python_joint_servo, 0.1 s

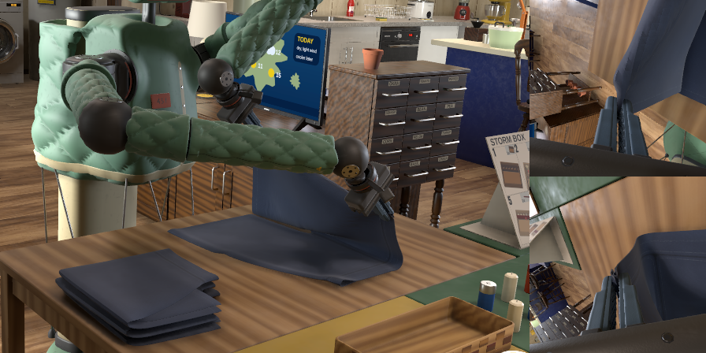R joints 91 43 -96 87 121 -49 45, 920 -124 141, 16 69 -71, -17 -69 -71, 6. L joints 130 3 -114 122 -63 100 -92, 494 -44 245, 17 69 -70, -17 -68 -71, 4. Torso joints 572. Base. Camera 1677 -1735 694, -54 80 -27, 81 58 7
right.servo_j([1.594, 0.748, -1.669, 1.519, 2.108, -0.856, 0.788])
right.gripper.move(0.006)
left.servo_j([2.273, 0.045, -1.985, 2.122, -1.099, 1.747, -1.608])
left.gripper.move(0.004)
torso.move(0.572)
base.move(0.000, 0.000, 0.000)

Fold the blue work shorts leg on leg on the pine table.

right.servo_j([1.584, 0.762, -1.669, 1.525, 2.109, -0.853, 0.773])
left.servo_j([2.251, 0.004, -1.988, 2.102, -1.099, 1.733, -1.584])
left.gripper.move(0.005)
